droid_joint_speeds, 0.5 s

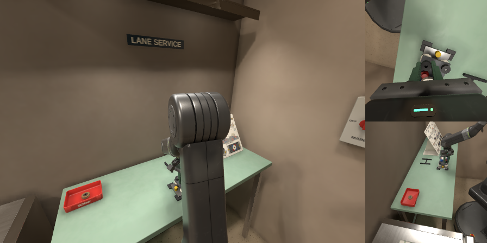R joints -33 25 94 0 60 -129, 455 183 70, 0 0 -100, 31 95 0, 26. Torso joints 344. Base. Camera -80 28 606, 90 27 -35, 29 -96 0

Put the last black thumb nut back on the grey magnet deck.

[0.00, 0.02, 0.00, 0.00, -0.01, -1.23, 1.00, 0.000, 0.000, 0.000, 0.000]
